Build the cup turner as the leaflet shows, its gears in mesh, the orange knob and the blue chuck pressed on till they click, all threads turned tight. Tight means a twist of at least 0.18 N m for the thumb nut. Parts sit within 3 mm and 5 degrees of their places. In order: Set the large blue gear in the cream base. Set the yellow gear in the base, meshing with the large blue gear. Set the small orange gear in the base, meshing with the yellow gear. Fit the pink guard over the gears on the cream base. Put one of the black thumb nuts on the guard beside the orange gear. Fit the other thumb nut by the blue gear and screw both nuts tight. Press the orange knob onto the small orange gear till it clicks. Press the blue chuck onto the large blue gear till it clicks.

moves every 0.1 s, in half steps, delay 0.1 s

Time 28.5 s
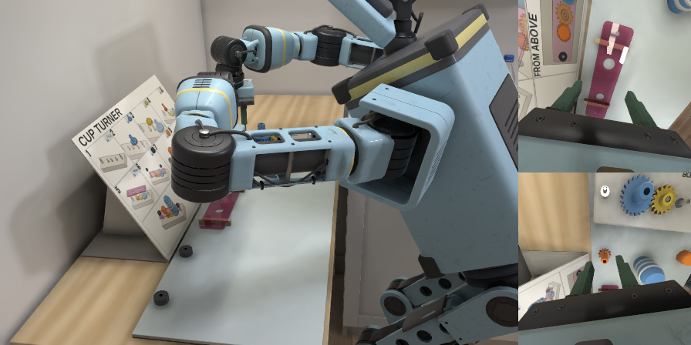C527 R476627556500600500600500508040e543580597 L472633499500600500599500484078e474582422

R497530486 L500512500
R499522496 L500504500
R500512500
hold
hold
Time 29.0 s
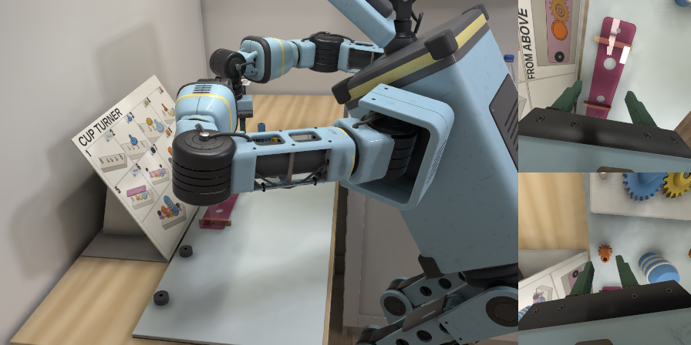C527 R476633553500600500600500507040e541583595 L472636499500600500599500483078e474583421

R500500500
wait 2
R502516500
R502532498502500500500
R502536500
R500532498
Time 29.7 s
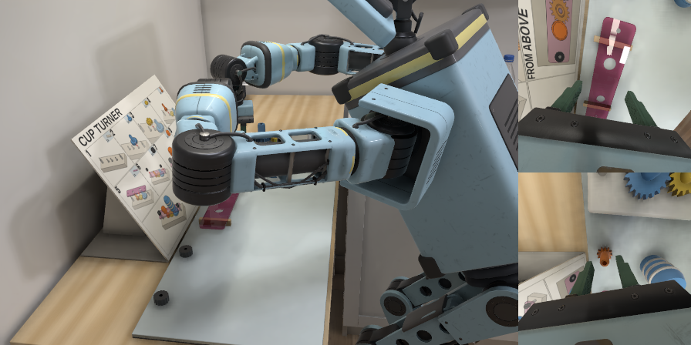C527 R476637553500600500600500507040e541585595 L472636499500600500599500483078e474583421

R500526500
R500518500
R500510500
hold
hold
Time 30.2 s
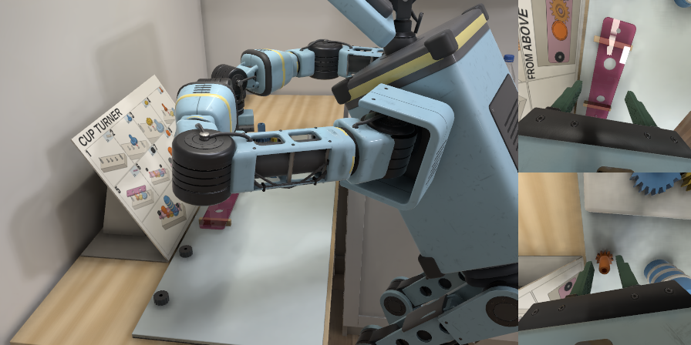C527 R476643552500600500600500507040e541589595 L472636499500600500599500483078e474583421

R500500500500500500468
hold
hold
hold
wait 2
R517472511 L500520500
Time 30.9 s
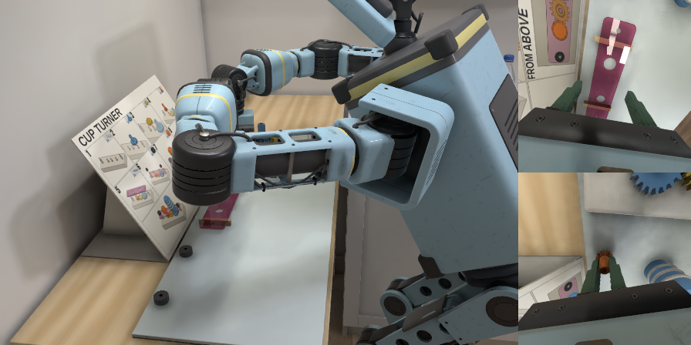C527 R476643552500600500600500507017e541589595 L472636499500600500599500483078e474583421

R537446523500498500500 L500540500
R561440537 L502548500
R579448549500498498500 L500544500
R589454555500496498500 L500534500
R593458557 L500524500500500500466
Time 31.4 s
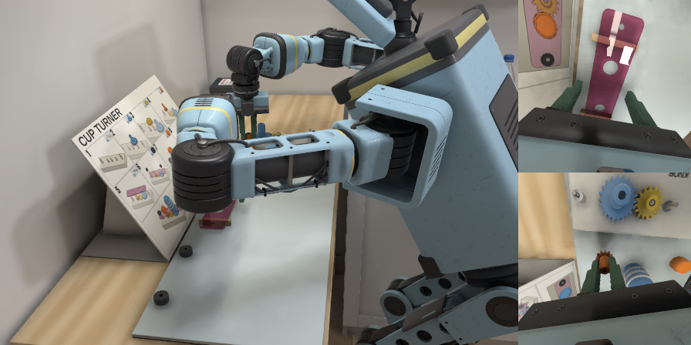C527 R488631560499600501600501508017e548583608 L472645499500600500599500483078e474587421

R591464555500498498500
R586472552500496498500 L500504500
R570488543e559494549
R551504530500498498500e546498536
R528516517
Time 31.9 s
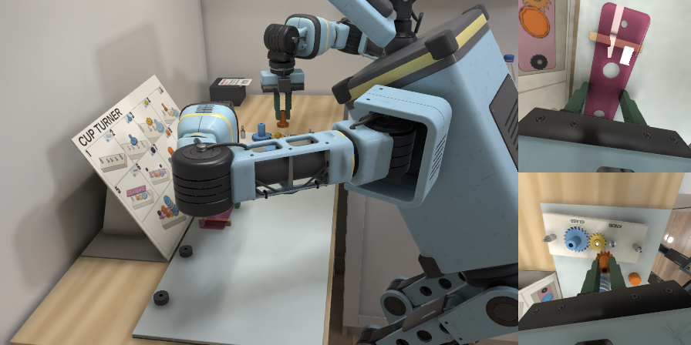C527 R511623574499600500599501511017e567579627 L472648499500600500599500483055e474589421

R509522506
R502518502
R500508500
hold
hold
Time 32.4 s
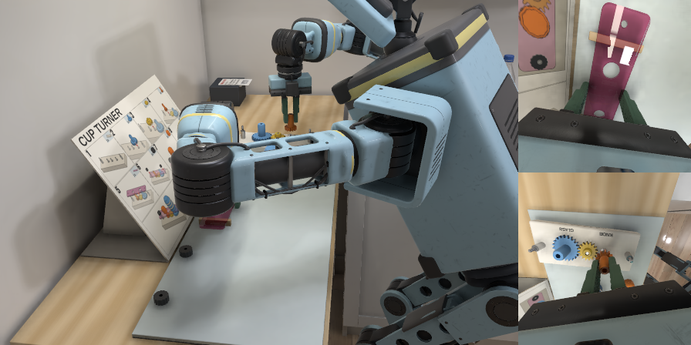C527 R515627576500600500599500511017e570581629 L472648499500600500599500483055e474589421

R500502500
hold
R500502500
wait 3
R498508500
R496514499
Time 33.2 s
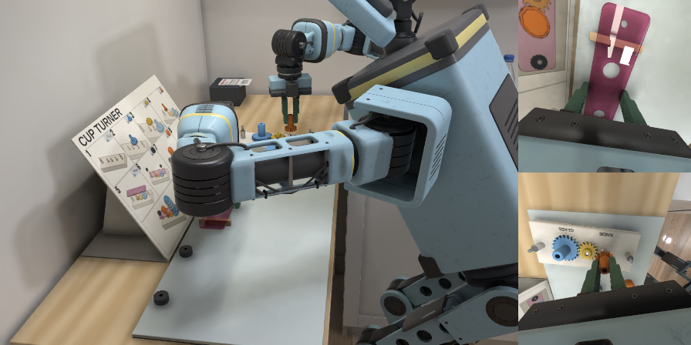C527 R515627576500600500599500511017e570581629 L472648499500600500599500483055e474589421

R498514498500502500500
R500512500
R500514502
R500514500
R500514500
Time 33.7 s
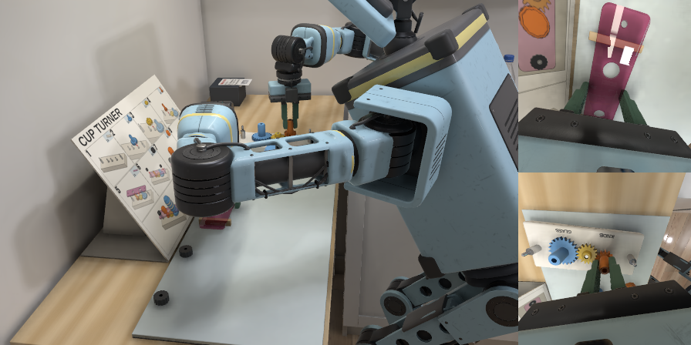C527 R515631576500600500599500511017e570583630 L472648499500600500599500483055e474589421

R500514500
R500516500
R500514500
R500510500
hold
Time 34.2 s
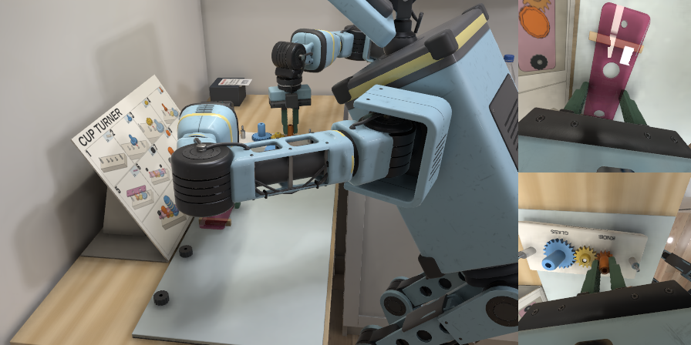C527 R515635576500600500599500511017e570586630 L472648499500600500599500483055e474589421

hold
R500504500500500500513
hold
hold
hold
R500482502 L500482500500498500500
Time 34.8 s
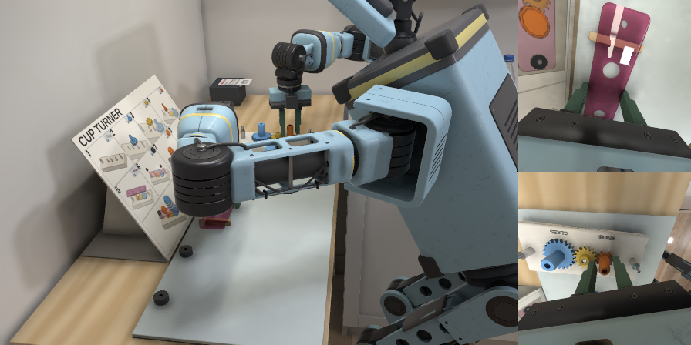C527 R515636576500600500599500511030e570586630 L472648499500600500599500483055e474589421

R500452502 L500450502500492500500
R504432522500500500516 L507422515500478500500e495462515
R515432554 L515410536500464500500e492452538
R523444581 L525420560500454500500
R526456597e568484533 L536442585500452500500
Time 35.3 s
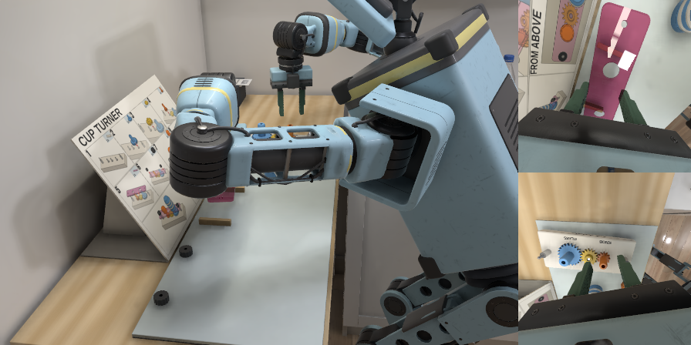C527 R517622584500600500599500511046e574580632 L474631504500600501600500504055e473582425

R527464601 L540466598500452500500
R527468603 L544482603500450500500
R527470601 L544492605502450500500e498474611
R526470599e558482515 L544494605502452500500
R525472591e553474510 L544494603502452500500
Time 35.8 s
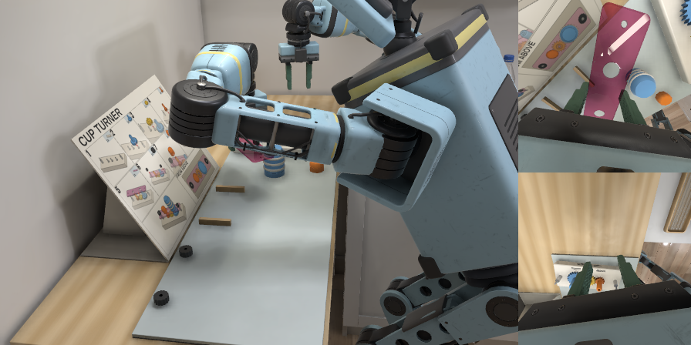C527 R524612612500600499599500511046e591578639 L486624532500600500587500548055e470573453

R521476575502500502500e538484507 L544494603502452500500
R516484558 L542496604500452500500
R511488545 L542494606502450500500
R508494527 L544498603502450500500
R502496510 L541502600502452500500
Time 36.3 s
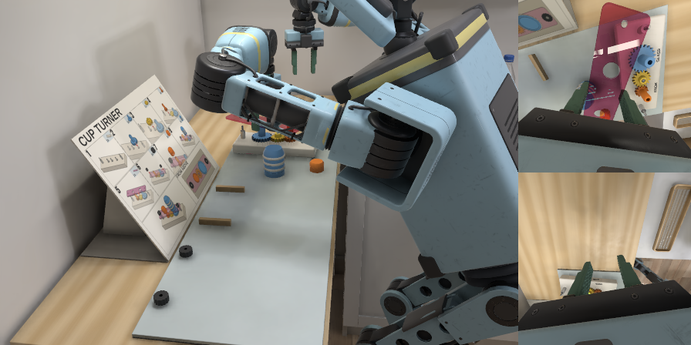C527 R529607629500600500599500511046e601575641 L497623561500600499556500583055e476568483

R500498502 L536510585502454500500
L525518562502458500500e536504556
L514524538500470502500
L506526517
L501522504502498500500
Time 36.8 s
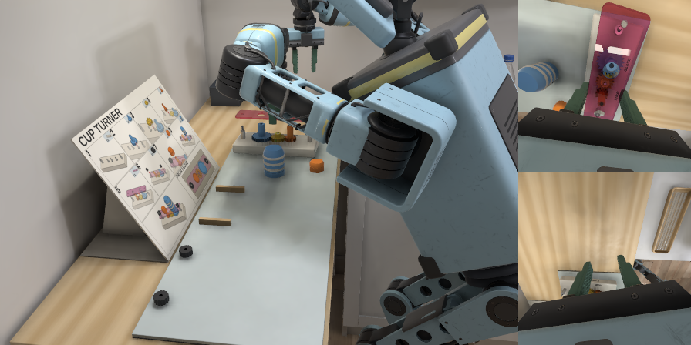C527 R529606630500600500599500511046e602575641 L505627578500600499524501597055e487570503

L498512500
hold
L500502500
hold
hold
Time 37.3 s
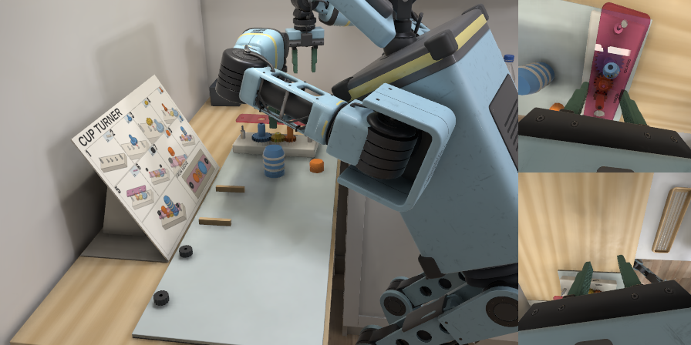C527 R529606629500600500599500511046e602575641 L505630579500600500524500597055e487571503

hold
hold
L500498500
R500498500
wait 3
L498508500
L498516498
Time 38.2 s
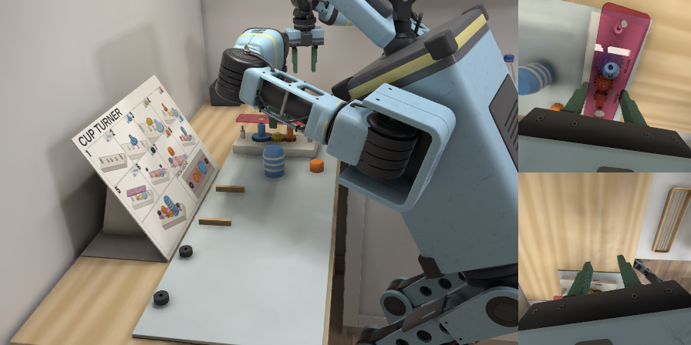C527 R529606629500600500599500511046e602575641 L505630579500600500524500597055e487571503

L498516498
L500514500500498500500
L500514500
L500514500
L500514500
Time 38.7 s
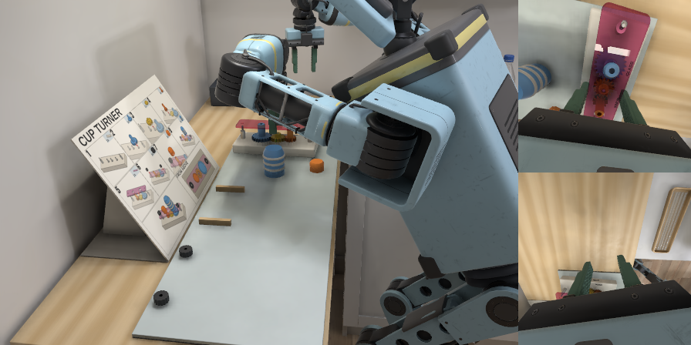C527 R529606629500600500599500511046e602575641 L505634578500600500523500597055e486574503

L500516500
L500518500
L500518500
L500512500
hold
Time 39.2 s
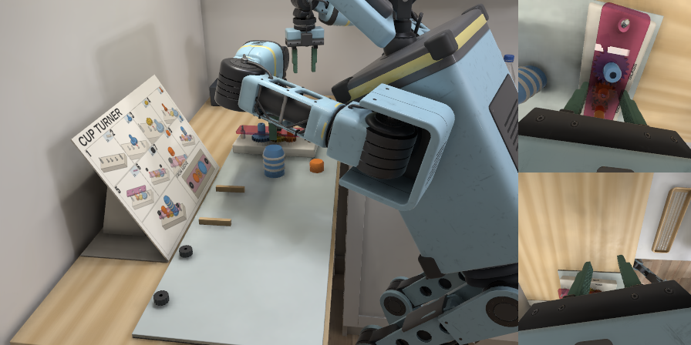C527 R529606629500600500599500511046e602575641 L505639578500600500523500597055e486576503

hold
L500502500500500500513
hold
hold
hold
L500478500e504482501
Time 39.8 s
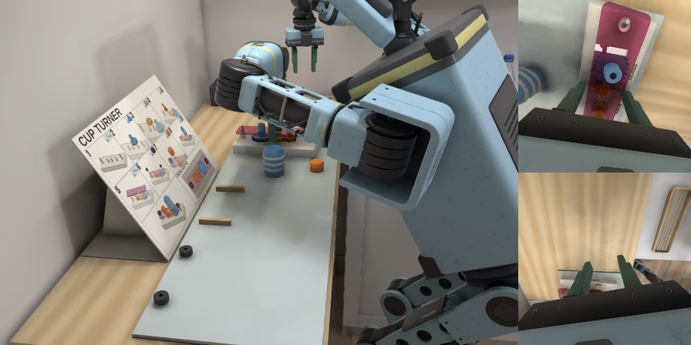C527 R529606629500600500599500511046e602575641 L505639578500600500523500597068e486577503

L500440500e508464498
R500500500 L494424479e495456475
L481438437
L466462403500500500478
L461488388
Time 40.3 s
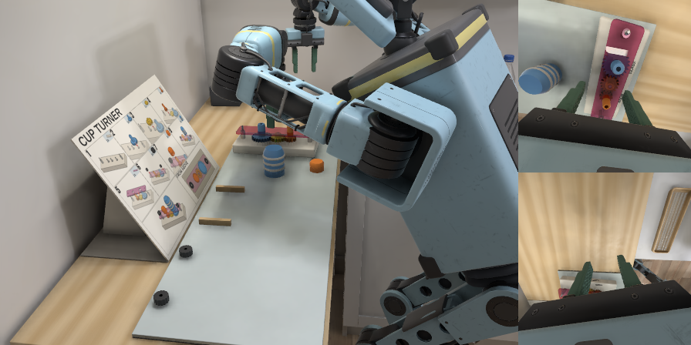C527 R529606630500600500599500511046e602575641 L503626573500600500523500597068e484568497

L460502384e455494389
L460506382e462500385
R500500500 L459508380e471502379
L459510380
L460508382
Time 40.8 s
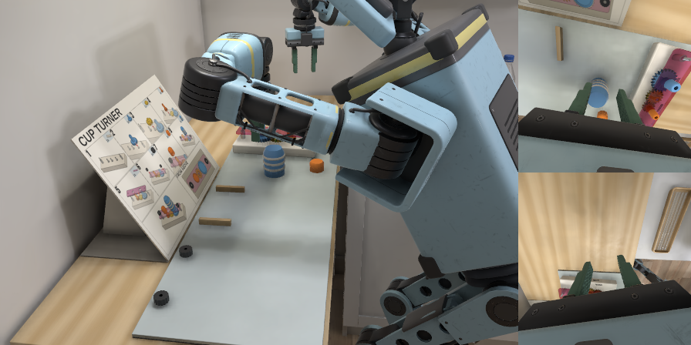C527 R529606629500600500599500511046e602575641 L491625538500600501523499597046e471568459

L460508384
L460508382
L460508382e520520378
L462508383e531518379
L462506383
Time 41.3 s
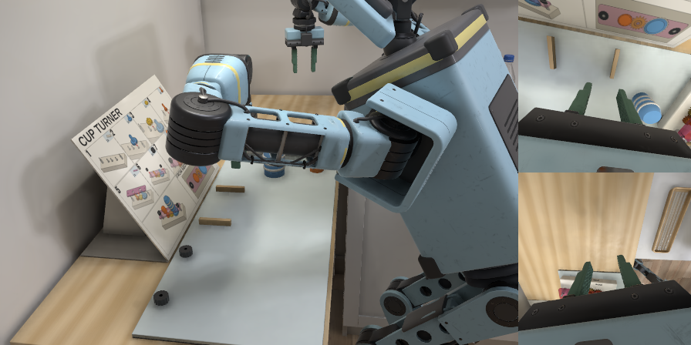C527 R529606629500600500599500511046e602575641 L480627505500600501523499597046e475574425

L460506384
L460508384
L460508384
L460508386
L460506386
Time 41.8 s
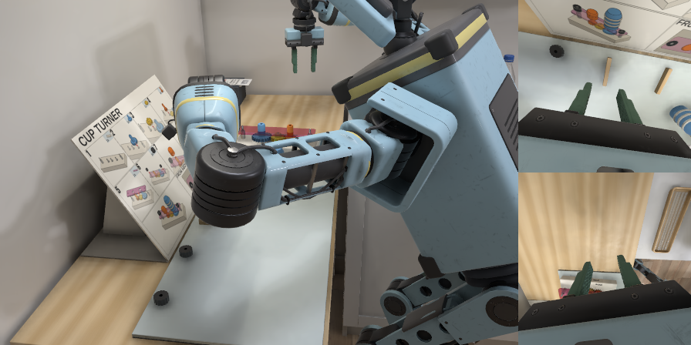C527 R529606629500600500599500511046e602575641 L470629476500600501523499597046e487583401

L458506384498500500500
L458506386
L460508386
L460510386e556526464
L461512388e548526474
